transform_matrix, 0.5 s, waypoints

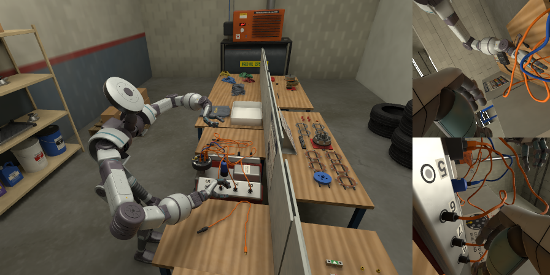R 728 -89 112, 83 25 -49, 4 86 50, 36, tips 21 31 153, 34 87 155, 9 87 154. L 647 211 451, 86 -49 -15, 50 87 0, 44, tips 21 -26 153, 34 -91 154, 9 -91 154. Base. Camera 809 -1121 1148, -16 84 -52, 99 16 -4
right matrix: -0.550 0.044 0.834 0.728 0.442 0.863 0.245 -0.089 -0.709 0.503 -0.494 0.112; gripper: 0.036; thumb: 0.021 0.031 0.153; index: 0.034 0.087 0.155; middle: 0.009 0.087 0.154
left matrix: -0.130 0.495 0.859 0.647 0.074 0.869 -0.490 0.211 -0.989 0.000 -0.149 0.451; gripper: 0.044; thumb: 0.021 -0.026 0.153; index: 0.034 -0.091 0.154; middle: 0.009 -0.091 0.154
base: 0.000 0.000 0.000

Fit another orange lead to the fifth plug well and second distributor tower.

right matrix: -0.801 -0.137 0.583 0.703 -0.036 0.983 0.182 -0.166 -0.598 0.125 -0.792 0.182; gripper: 0.035; thumb: 0.021 0.030 0.153; index: 0.034 0.086 0.155; middle: 0.009 0.086 0.154
left matrix: -0.128 0.494 0.860 0.646 0.074 0.869 -0.489 0.211 -0.989 0.001 -0.148 0.452
